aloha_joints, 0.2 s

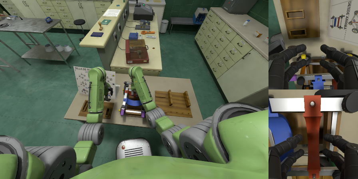R joints -15 10 29 77 116 153 145, 521 -77 133, 1 0 -100, 97 -24 1, 42, tips 19 -29 146, 18 29 146, -18 29 146, -18 -29 146. L joints -7 -15 69 63 109 160 -83, 480 146 187, 0 0 -100, 94 -34 0, 29, tips 19 22 147, 18 -23 147, -18 -22 146, -18 23 147. Torso joints 805. Base. Head -8 56. Camera 104 -10 812, 55 -8 -83, -14 -99 0
[-0.127, -0.270, 1.212, 1.107, 1.906, 2.800, -1.452, 0.23, 0.019, 0.022, 0.147, 0.018, -0.023, 0.147, -0.018, -0.022, 0.146, -0.018, 0.023, 0.147, -0.267, 0.170, 0.498, 1.343, 2.022, 2.667, 2.527, 0.33, 0.019, -0.029, 0.146, 0.018, 0.029, 0.146, -0.018, 0.029, 0.146, -0.018, -0.029, 0.146, 0.805, 0.000, 0.000, 0.000, -0.140, 0.979]

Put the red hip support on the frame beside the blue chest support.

[-0.127, -0.271, 1.212, 1.108, 1.906, 2.800, -1.452, 0.23, 0.019, 0.022, 0.147, 0.018, -0.023, 0.146, -0.018, -0.022, 0.146, -0.018, 0.023, 0.147, -0.258, 0.163, 0.557, 1.312, 1.970, 2.727, 2.470, 0.33, 0.019, -0.028, 0.146, 0.018, 0.029, 0.146, -0.018, 0.029, 0.146, -0.018, -0.028, 0.146, 0.805, 0.000, 0.000, 0.000, -0.138, 0.979]
